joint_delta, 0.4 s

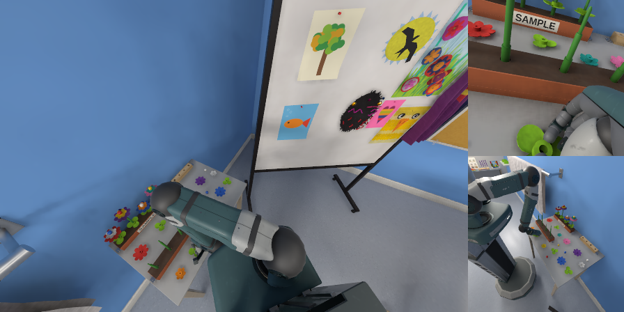R joints -50 76 129 -61 40, 256 285 5, -23 32 -92, 94 32 -13, 7, tips 18 30 106, 18 61 107, 7 44 72. Torso joints 811. Base. Camera 15 148 962, 64 -21 -74, -32 -95 0

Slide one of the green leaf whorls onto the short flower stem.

R518403555543501493t500503499i501496499m500500495 B500500500
